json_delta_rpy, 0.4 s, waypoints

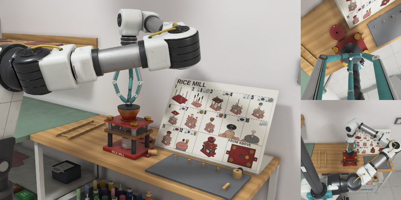R 422 -233 203, 0 0 -100, -90 -43 0, 11, tips 0 -13 198, 10 6 198, -10 5 198. Base. Camera -531 -906 471, 83 50 -22, 52 -85 2

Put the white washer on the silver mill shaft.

{"arm": {"position": {"x": 0.1, "y": 0.1, "z": -0.7}, "grip": 0.18, "thumb": {"thumb_x": 0.0, "thumb_y": -9.8, "thumb_z": 2.0}, "index": {"index_x": 9.1, "index_y": 5.6, "index_z": 1.7}, "middle": {"middle_x": -9.0, "middle_y": 6.0, "middle_z": 1.0}}}
